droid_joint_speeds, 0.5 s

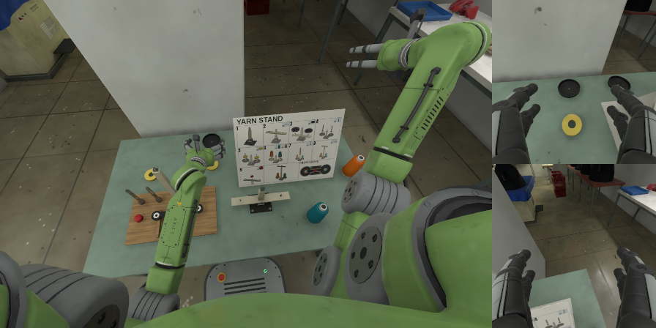R joints 34 -2 94 43 48 -96 103, 621 -469 437, 83 -18 -53, -21 -98 0, 126, tips 18 -74 147, 18 74 147, -18 74 147, -18 -74 147. L joints -17 -40 59 89 4 -56 117, 570 88 164, 86 -11 -49, -13 -99 0, 111, tips 19 64 147, 18 -64 147, -18 -63 147, -18 63 147. Torso joints 678. Base. Camera 101 -10 750, 53 -6 -85, -12 -99 0

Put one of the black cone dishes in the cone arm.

[0.00, 0.00, 0.00, -0.01, 0.00, 0.01, -0.01, 0.00, 0.000, 0.000, 0.000, 0.000, 0.000, 0.000, 0.000, 0.000, 0.000, 0.000, 0.000, 0.000, 0.00, 0.01, -0.01, 0.00, 0.00, 0.01, 0.00, 0.11, 0.000, 0.000, 0.000, 0.000, 0.000, 0.000, 0.000, 0.000, 0.000, 0.000, 0.000, 0.000, -0.095, 0.000, 0.000, 0.000]
